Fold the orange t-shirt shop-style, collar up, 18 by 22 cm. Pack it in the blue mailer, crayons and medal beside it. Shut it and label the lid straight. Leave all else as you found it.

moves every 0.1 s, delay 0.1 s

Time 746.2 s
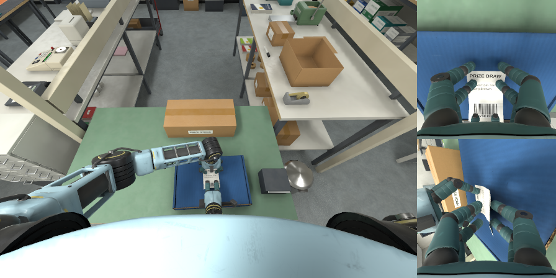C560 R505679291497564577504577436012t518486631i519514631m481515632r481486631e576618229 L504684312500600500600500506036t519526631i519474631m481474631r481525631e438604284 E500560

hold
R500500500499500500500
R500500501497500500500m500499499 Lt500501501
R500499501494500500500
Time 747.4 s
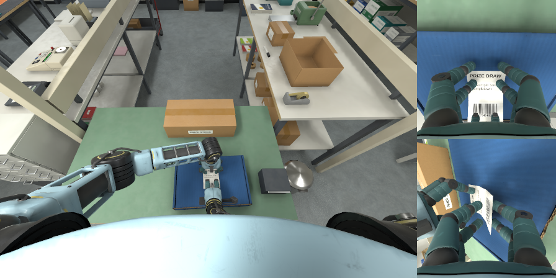C560 R505678290496575566504566425012t518486631i519514631m481514631r481486631e577618229 L504684312500600501600500506036t518526631i519474631m481474631r481526631e438604284 E500560

R500499497 Lt500501500r500502500
R501499497
R501499496
R501499495
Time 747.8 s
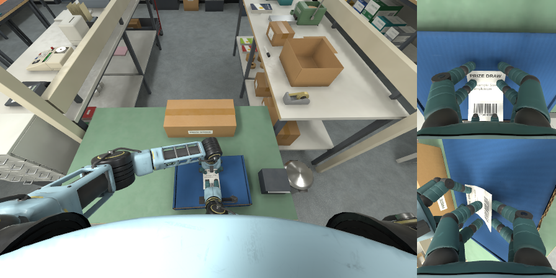C560 R505678288497580560505560420012t518486631i519514631m481515631r481486631e577618229 L504684312500600501600500506036t518526631i519474631m481474631r481527631e438604284 E500560

R500499495 Lr500501500
R500499495
R500499495
R500499495
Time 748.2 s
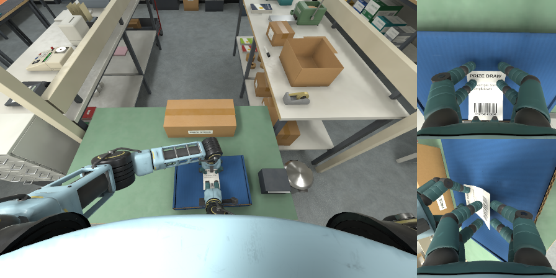C560 R505678287497580560505560420012t518486631i519514631m481515631r481486631e577618229 L504684312500600501600500506036t518526631i519474631m481474631r481527631e438604284 E500560

hold
R500500498 Lr500500501
Li500501500
Lt501501500
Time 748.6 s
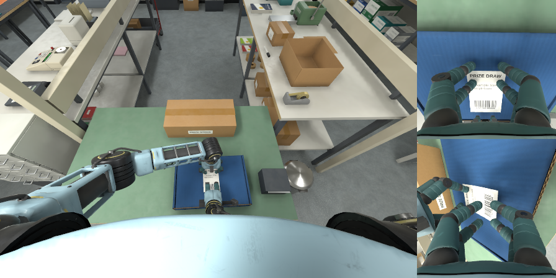C560 R505678286497580560505560420012t518486631i519514631m481515631r481486631e577618228 L504684312500600501600500506036t518526631i519474631m481474631r481527631e438604284 E500560

hold
Li500501500
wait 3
R501500501 Lt499500500
L499507500r500499500
Lm500500501
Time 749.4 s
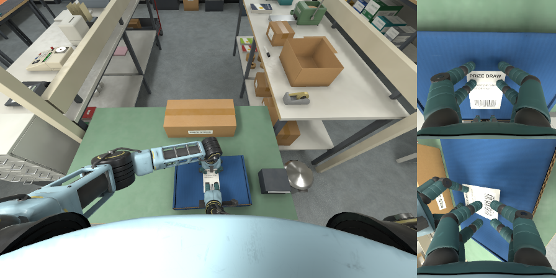C560 R505678286497580560505560420012t518486631i519514631m481515631r481486631e578618228 L504684312500600500600500506037t519526631i519474631m481474631r481526631e438604284 E500560

hold
hold
R503493494t500499500i500501499 L499503499
R507486488502501501500t500493500i500507499m500506500r500493500 L498499499500501500500t500496500i500505500m500505500r500495500
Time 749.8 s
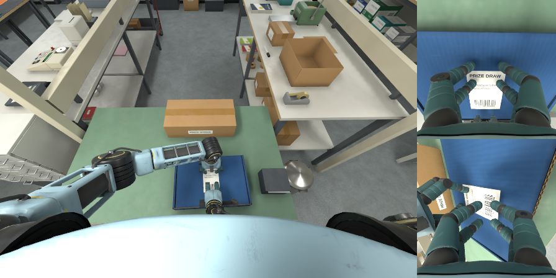C560 R506678286497580560505560420012t518486631i519514631m481515631r481486631e578618228 L504684312500600500600500506037t519526631i519473631m481473631r481526631e438604284 E500560

R511480482503501501500t500481501i500519500m500518501r500482501 L498496498
R514477479504501501500t500473500i500528500m500527500r500472500 L499493498t500495500i500505500m500505500r500495500
R516476478505501500500t500478500m500523500r500477500 L500491496t500496500i500505500m500505500r500495500
R518475478506501500500 L500492494t500496500i500504500m500505500r500495500
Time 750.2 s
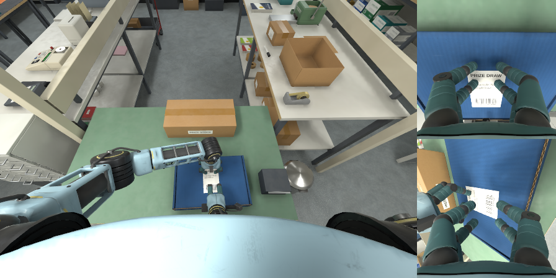C560 R508672281496578562504562422043t518470632i519529631m481528632r481472632e582616224 L504683311500600500600500505029t518522631i519478631m481477631r481522631e437603283 E500560

R522476479507501500500 L500494492t500496500i500504500m500505500r500495500
R526476481508501500500 L500497491t500496500i500504500m500505500r500495500
R530478484508502500500i500501500 L500499490t500496500i500504500m500505500r500495500
R533478486508502500500 L500500491t500496500i500504500m500505500r500495500
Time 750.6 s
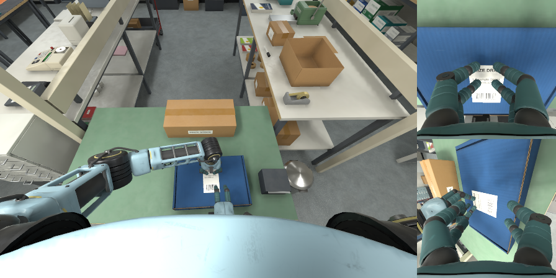C560 R515664275497574567503567426069t518457631i519543631m481542631r481458631e590611220 L504681310500600500600500505019t518518631i519482631m481483631r481517631e436603283 E500560

R536479488508502500500 L500501492t500496500i500504500m500505500r500495500
R539480490507502500500 L500502493t500496500i500504500m500505500r500496500
R540483492507502500500 L500503494t500496500i500504500r500497500
R540485494507502499500 L499503496t500496499i500506498m500507498r500493498
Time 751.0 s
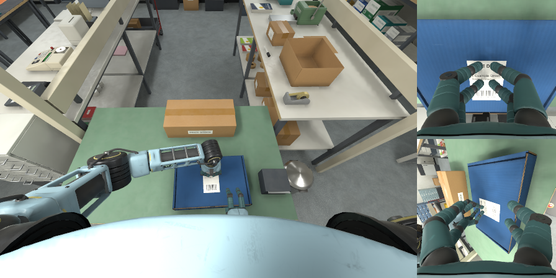C560 R526657271498568573501573432070t518457631i519543631m481543631r481457631e601604218 L504681307500600500600500505010t518513631i519487631m481488631r481511631e435604283 E500560

R538487497507502499500 L499503497t500488494i500519491m500520490r500480490
R534489499506502500500 L499503498t500497499i500505498m500506498r500495498
R524492500504501500500 Lt500493497i500511495m500513494r500488494
R513496499 Lt500503502i500497502m500499501r500501501
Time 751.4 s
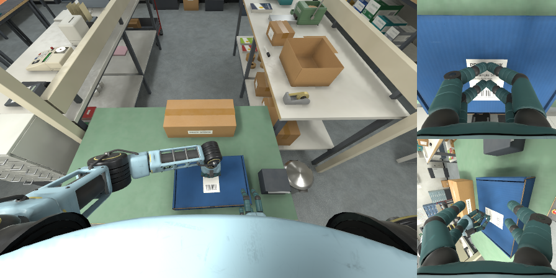C560 R538653270499563577500577437070t518457631i519543631m481543631r481457631e611595219 L504682306500600500600500505000t518507629i519495628m481494630r481506629e435604282 E500560

Lt500501501i500499501m500501500r500499500
Lt500503502i500496502m500495501r500504501
Lt500501501i500497502
hold
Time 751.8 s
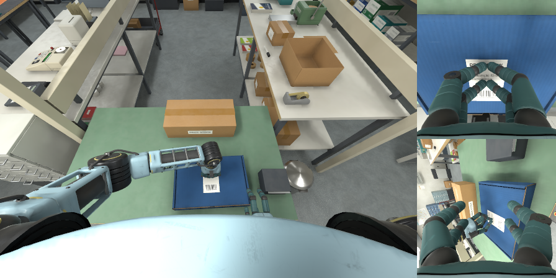C560 R542652270499562578500578438070t518457631i519543631m481543631r481457631e614592220 L504682306500600500600500505001t518509631i519492630m481492631r481508630e435604282 E500560

Lm500499500r500501500
hold
hold
R499500498
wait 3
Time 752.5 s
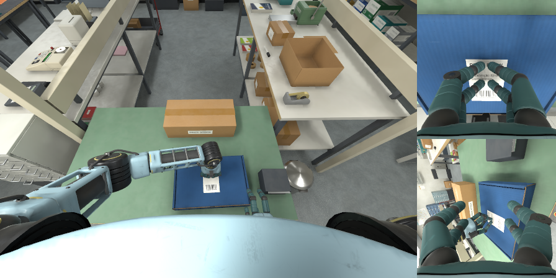C560 R542652270499562578500578438070t518457631i519543631m481543631r481457631e613592220 L504682306500600500600500505003t518510631i519490631m481490631r481510631e435604282 E500560

L499500500
L499502500
L499505499
L500507499
L500507499
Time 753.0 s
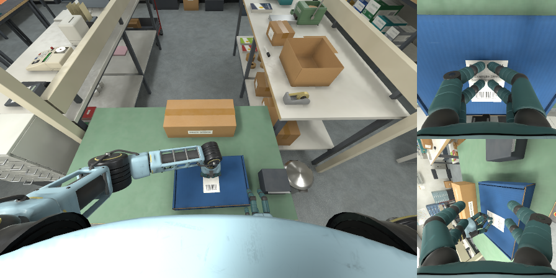C560 R542652270499562578500578438070t518457631i519543631m481543631r481457631e613592220 L504684306500600500600500505003t518509631i519490631m481490631r481510631e436604282 E500560

L499507499
L499507499
hold
L499506499
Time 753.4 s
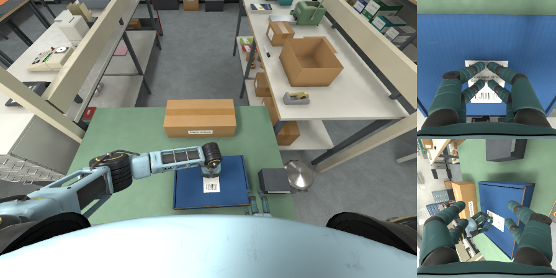C560 R542652270499562579500579438070t518457631i519543631m481543631r481457631e614592221 L504684307500600501600500505003t518509631i519490631m481490631r481510631e436605282 E500560

L499505499i500501500m500501500
hold
Lt500501501
Lt500508501i500494501m500494501r500507501
Lt500521500i500480500m500479500r500518500
Lt500525500i500474500m500473499r500520500
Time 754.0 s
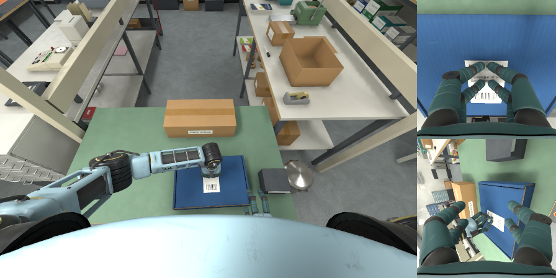C560 R542652270499562579500579438070t518457631i519543631m481543631r481457631e614592221 L504684307500600501600500505009t518513630i519488630m481488631r481513631e436605282 E500560

Lt500528499i500473500m500472499r500521500
Lt500521499i500477500m500478499r500517500
L498505500499500500500t500514499i500483500r500513500
Lt500499501i500486500m500503501
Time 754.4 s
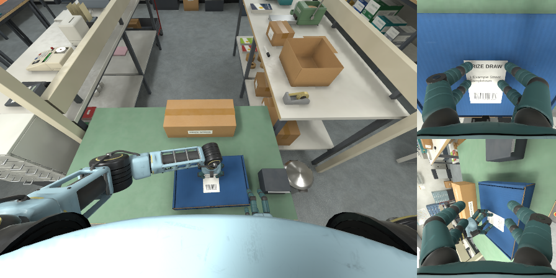C560 R542652270499562579500579438070t518457631i519543631m481543631r481457631e613592221 L504684307500600500600500505059t518541629i519466630m481460630r481531630e436605282 E500560

L498505500t500490501i500490500m500509501
Lt500489501i500493501m500510501
Lt500496501i500501501m500505501r500500501
Lt500488499i500523498m500520497r500479497
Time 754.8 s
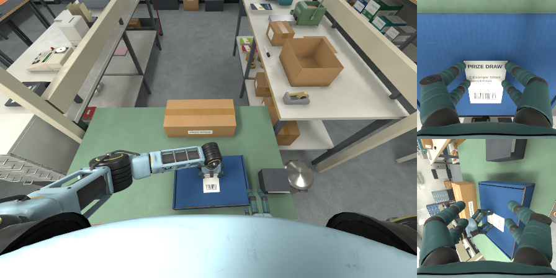C560 R542652270499562579500579438070t518457631i519543631m481543631r481457631e613592221 L504684307501600500600499505064t519538631i519458630m481462631r481537630e436605282 E500560

Lt500478496i500538492m500534491r500464490
L498506500t500475494i500541488m500538488r500462486
Lt500476494i500537488m500537487r500473489
L501505500m500535488r500490496
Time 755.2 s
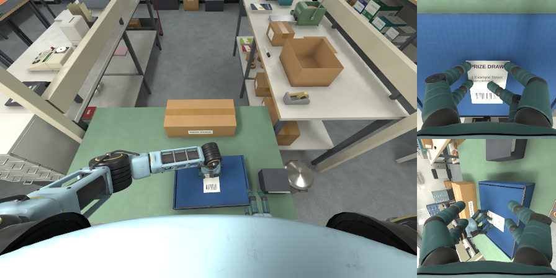C560 R542652270499562579500579438070t518457631i519543631m481543631r481457631e614592221 L504684307500600501600500505054t519538630i519468630m481468630r481501620e437605282 E500560

Lt500474495i500533489m500533489r500501502
Lt500474495i500531490m500531489r500506504
Lt500476496i500530491m500530491r500506504
Li500529492m500529491
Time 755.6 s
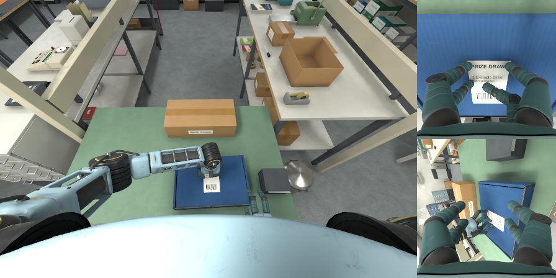C560 R542652270499562579500579438070t518457631i519543631m481543631r481457631e614592221 L504684307500600501600500504054t519539630i519468630m481469630r481502622e436605282 E500560

hold
Lt500477496m500528491
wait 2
L503498501t500474495i500533490m500532489r500496498
L504496500498498499500t500473494i500534488m500534488r500495497
L504493498
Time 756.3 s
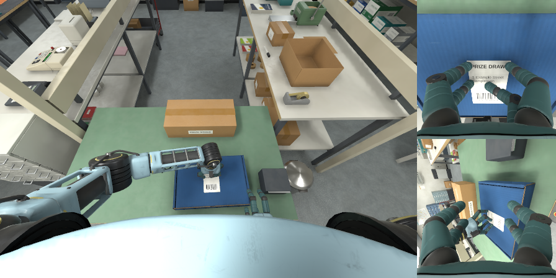C560 R542652270499562579500579438070t518457631i519543631m481543631r481457631e614592221 L504684307500600500600500504054t519540630i519470630m481470630r481503623e436604282 E500560

L502489495
L500489489
L500490483
L500493477t499468494i500529489r500501501
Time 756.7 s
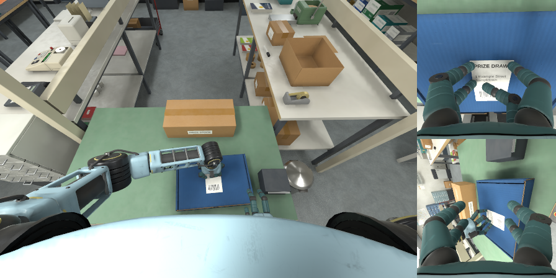C560 R542652269499562578500578438070t518457631i519543631m481543631r481457631e613592220 L504681305500600499600500506054t520543630i519473630m481474630r481500621e434604281 E500560

L501496474
L501501475t500506503i500482506m500482505r500528510
L500504477
L500504482t500514505m500480506r500522506
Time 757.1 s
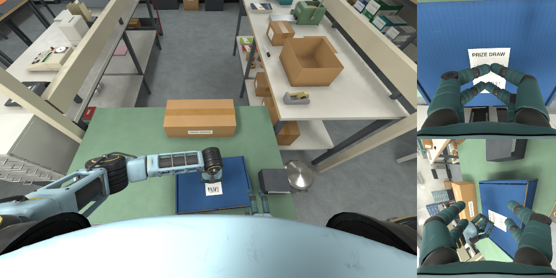C560 R542652270499562578500578438070t518457631i519543631m481543631r481457631e613592220 L505680297501600499600499506013t519519628i519490626m481487627r481512627e433606280 E500560

hold
hold
hold
hold
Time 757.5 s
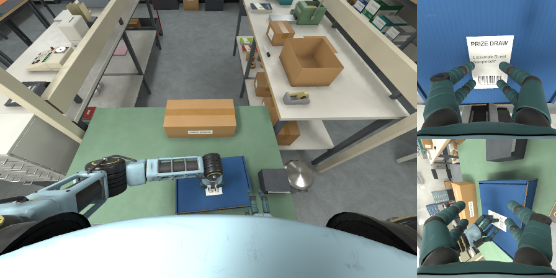C560 R542652270499562578500578438070t518457631i519543631m481543631r481457631e614592220 L505681294501600499600500506040t519529631i519472631m481472631r481528631e433606279 E500560

L501500496500499500500
L502501493
L503502490501498500500
L504502489501498500500
L504502489501498500500
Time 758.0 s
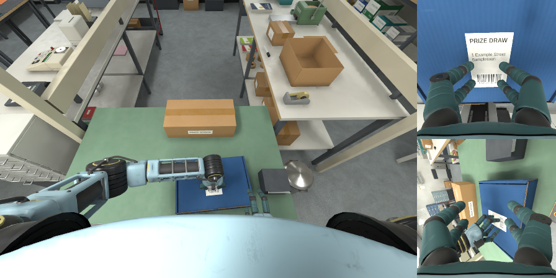C560 R542652270499562578500578438070t518457631i519543631m481543631r481457631e613592220 L506681293500600499600500507041t519529631i519471631m481472631r481528631e433607278 E500560

L504502490501498501500
L503501492
hold
hold
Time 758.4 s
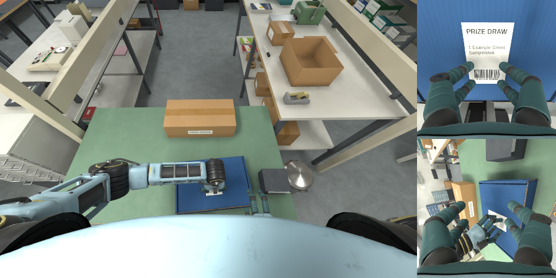C560 R542652270499562578500578438070t518457631i519543631m481543631r481457631e613592220 L507682289500600500600500510041t519529631i519471631m481472631r481528631e434608277 E500560

hold
hold
hold
L499500500
L498501500
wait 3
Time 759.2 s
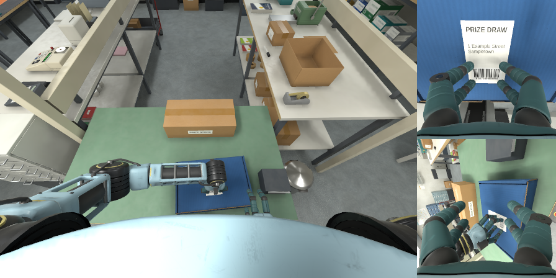C560 R542652270499562578500578438070t518457631i519543631m481543631r481457631e613592220 L507682289499600500600501510041t519529631i519471631m481472631r481528631e434608277 E500560

hold
L500502499
L500505499
L499507499
L499508499
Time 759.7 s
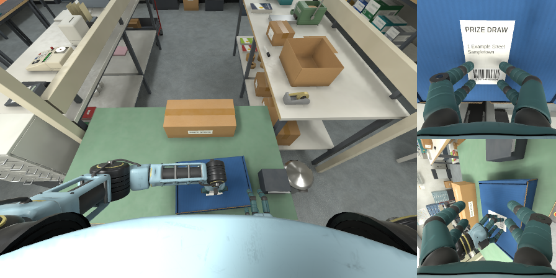C560 R542652270499562578500578438070t518457631i519543631m481543631r481457631e613592220 L507683289499600500600500510041t519529631i519471631m481472631r481528631e435608277 E500560

L499508499
L499509499
L498508499i500501500
L498507499
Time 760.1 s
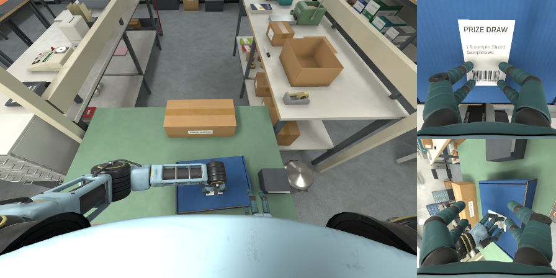C560 R542652270499562579500579438070t518457631i519543631m481543631r481457631e614592221 L508684290500600501600500510041t519528631i519470631m481472631r481528631e435608278 E500560

hold
L498506499
Li500502501r500501501
Lt500501501
hold
hold
Lt499502501
Li500503500
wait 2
L499499500
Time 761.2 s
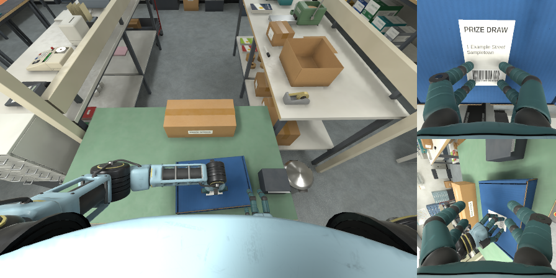C560 R542652270499562579500579438070t518457631i519543631m481543631r481457631e614592221 L507684290500600501599500510041t519528631i519471631m481471631r481528631e435608277 E500560

L498497500497500500500t500495500i500507500m500505500r500494500
L498495500t500488500i500512500m500512500r500488500
L497492500t500487500i500512500r500487500
L497491500t500488500i500511500m500512500r500488500
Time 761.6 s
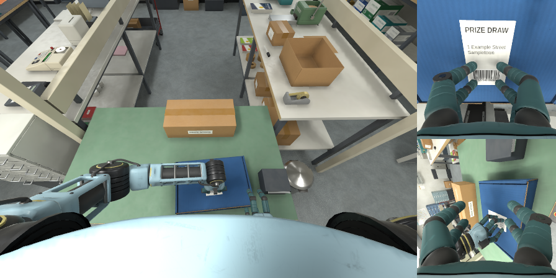C560 R542652270499562578500578438070t518457631i519543631m481543631r481457631e613592220 L507683289500600499599500510026t518521631i519479631m481478631r481522631e434608277 E500560

L496492500t500495498i500508498m500507498r500492497
L496495501t500486494i500521491m500521491r500478490
L496497502t500497499i500504499m500503499r500496499
L496499502t500491497i500513495m500513495r500487495
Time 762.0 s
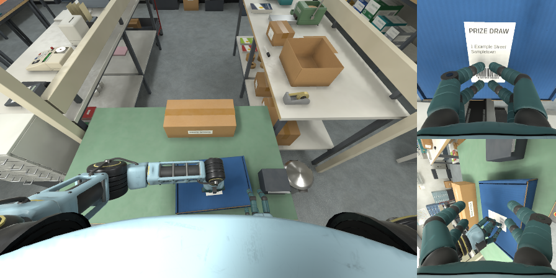C560 R542652270499562578500578438070t518457631i519543631m481543631r481457631e614592220 L506681290500600499599500510000t518508628i519495627m481493627r481506627e433607278 E500560

L496500502t500504503i500493504m500495504r500506504
L496502501t500498500i500504499m500504499r500496499
L497502501t500504502i500493503m500495503r500506503
L497503501i500495502
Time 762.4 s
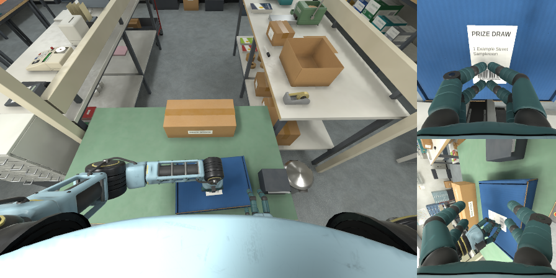C560 R542652270499562578500578438070t518457631i519543631m481543631r481457631e613592220 L505681291500600499599500510000t518509630i519494629m481492629r481507629e432607278 E500560

L498503500
L498503500
hold
hold
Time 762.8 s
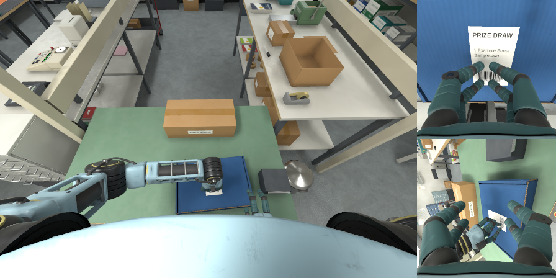C560 R542652270499562578500578438070t518457631i519543631m481543631r481457631e613592220 L505682291500600499599500510007t518512631i519488631m481488631r481511631e432607278 E500560

L499501499
hold
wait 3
L500502499
L500505499
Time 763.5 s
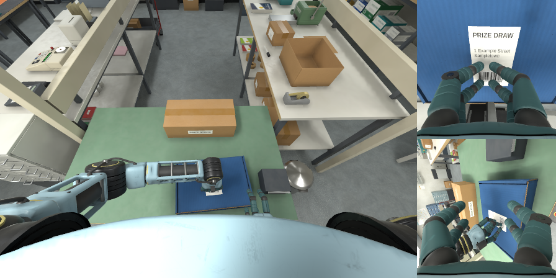C560 R542652270499562578500578438070t518457631i519543631m481543631r481457631e613592220 L505683291500600499599500510007t518512631i519488631m481488631r481512631e432607278 E500560

L499507499
L499508499
L499508499
L499508499
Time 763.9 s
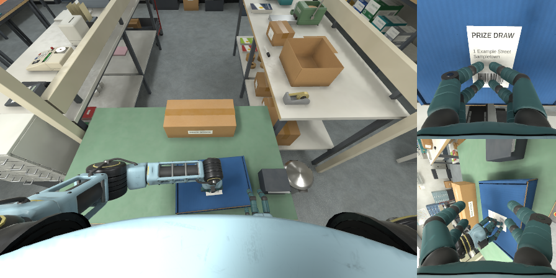C560 R542652270499562579500579438070t518457631i519543631m481543631r481457631e614592221 L505684291500600499599500510007t518511631i519488631m481488631r481512631e433607278 E500560

hold
L499506500
Lt500501501
hold
Lt501502501i500500501r500501500
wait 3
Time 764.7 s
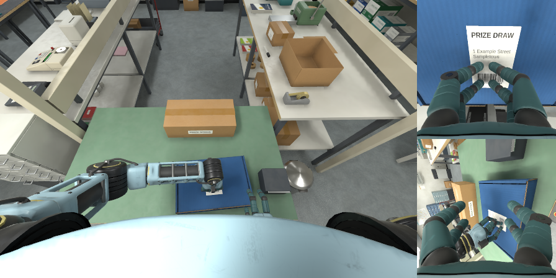C560 R542652270499562579500579438070t518457631i519543631m481543631r481457631e614592221 L505684291500600500599500510007t519511631i519488631m481488631r481512631e433608278 E500560

Lt500503502
Li500501502
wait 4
L499506500t500503501i500500501
L499505499500500500500
L499505499501500500500
L499505499502500500500i500499501
L499504499502500500500
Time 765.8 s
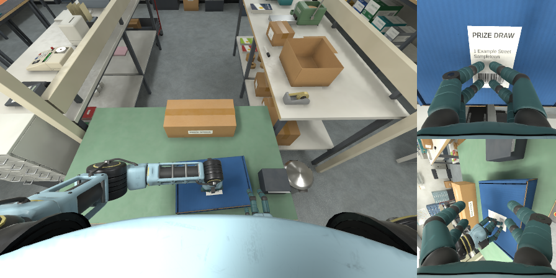C560 R542652270499562579500579438070t518457631i519543631m481543631r481457631e614592221 L505684291499600502599500510007t519512631i519489631m481488631r481512631e433608278 E500560

L499504499502500500500
L500504499502500500500
L499505499i500498500
hold
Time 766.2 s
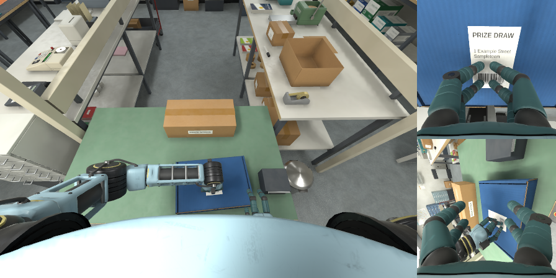C560 R542652270499562579500579438070t518457631i519543631m481543631r481457631e614592221 L505684291499600504599500510008t519513632i519489632m481488631r481512631e433608277 E500560

hold
Lr500500501
Li500500499
Lm500501501
L499504499t499501500
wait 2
L499499500t500499499
L500497499
L501495499
